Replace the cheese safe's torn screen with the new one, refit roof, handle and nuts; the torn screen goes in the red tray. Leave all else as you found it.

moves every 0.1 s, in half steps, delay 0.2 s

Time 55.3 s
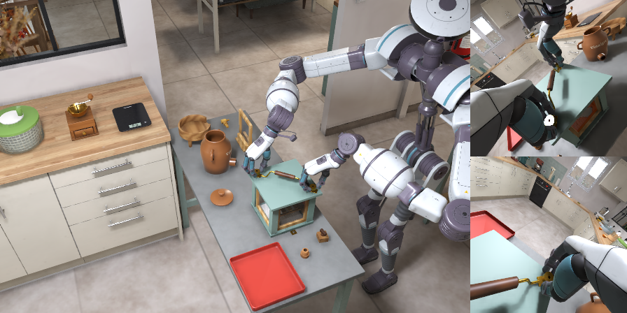C541 R518822594500600501415500447018t522539653i534577655m509577654e565776720 L576822571501600498600499502022t523464653i535420655m509421655e679780488

R501502501500428497500t501521493i499489497m500490496e483416514 L500500497504572499500t499504500i499496500m500497500
R500502500497432497500i499488496e487434501 L497498497503568500500e496454487
R500500500497434497500t502521493 L497498500503566500500t500499500e482440487
R500500500499436499500 L499498501503564500500i500501500e473450493
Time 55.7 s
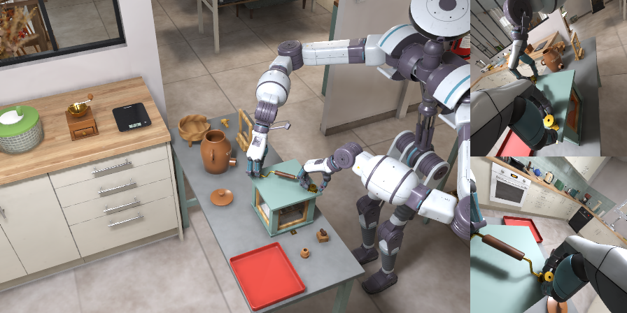C541 R518822594500600501465501406017t521539653i534576654m509577654e562757726 L576822570500600498582499442035t521470653i534414655m509415655e684769482

R500500500500438497500 L497498500503564497500m500498500
R500500500500432497500 L497498500503568497500m500499500
R499500499501426499500 L499498501501576499500
R499500499501420499500e489512424 L499500501501580499500
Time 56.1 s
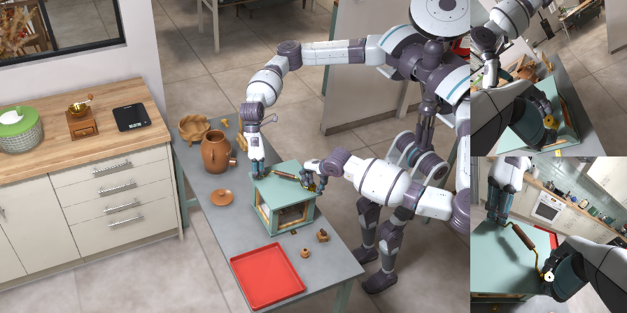C541 R518821594500600500513500401017t521539653i534576654m509577654e560759720 L575822570500600499545499410034t521469653i534415655m509415655e677763483

R500502500501410499500 L499500501500590497500
R499502499501400499500 L499500501500600497500e405502546
R499500499503394500500 L499500504500608497500
R499500499503390500500e494476363 L497498503500610497500t500499500i500503500m500502500e395492559
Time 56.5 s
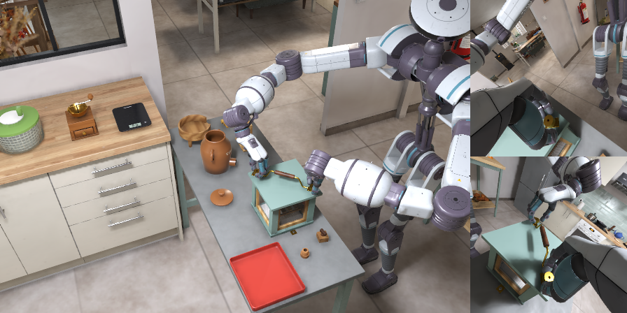C541 R518822594501600499565499424017t522539653i534576654m509577654e559762707 L575822570500600499489499401034t521469653i534415655m509415655e666765487

R501500499504388501500 L499500504499612496500t500496500i500506500m500505500
R501500499504394501500t501517495i498492498m500492497 L499498504499608499500t500492500i500506500m500509500e412484559
R500498500506428500500t500507498i499497499m500497499 L500498506499572499500t500490500i500506500m500506500e442478538
R500498500506468503500t499500500i500501500m500501500 L501496504497532497500t500496500i500506499m500501499
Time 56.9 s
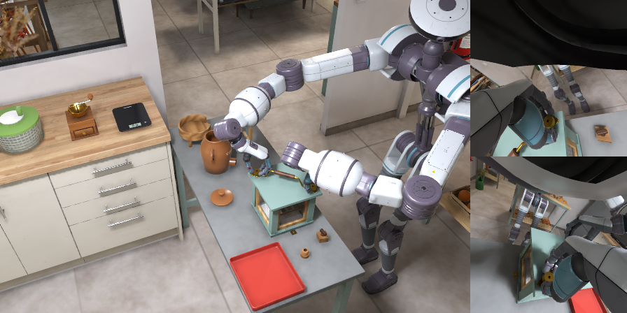C541 R518822594501600498600499496017t522539653i534576654m509577654e557758680 L575822570500600501419501441028t521467653i534419655m509418655e646765499

R501500501504490504500t500499500 Lt500499499i500503499m500503498e487486507
Rm500501500 L501500501497504500500t501489496i499505498m499507497
R500500500t500500499i500501500m500501500 L499500501500502500500t501483495i499506498m499509497
R500502500501500499500t500498500i500503500m500503500
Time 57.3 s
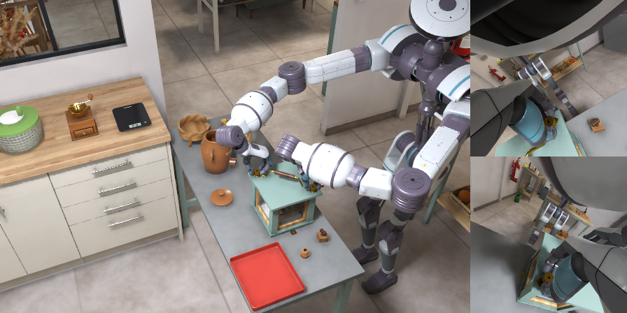C541 R518821594500600500598500520021t522536653i534578654m509578655e558756670 L575822571501600499408501462021t521464653i534423655m509421654e638761504

Rt499494500i500507500m500507500 Lt501483495i499507498m500508497
Rt499493500 L501500501t501484495
Rt499496500 Lt501486496i499506498m500507498
Rt500499500i499502500
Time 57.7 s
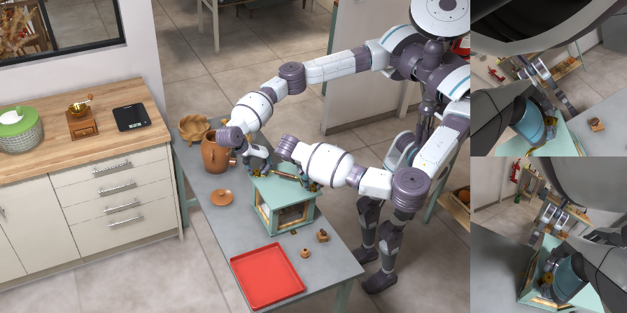C541 R518821594501600501598499520029t522533653i534582654m509583654e559756669 L575822571501600500407501462018t522462653i534424654m509422654e638761504

R500500500500502500500t500501500 L501500501500498500500t501482495i498507498m499509497
R500500500500506500500 L501500501500494500500t501480493i498508497m499510496e501488496
R500500500500528500500 L500500500500472500500t501478493i498509497e513474482
R500500503500568503500e491512568 L500500500499432501500e543482461
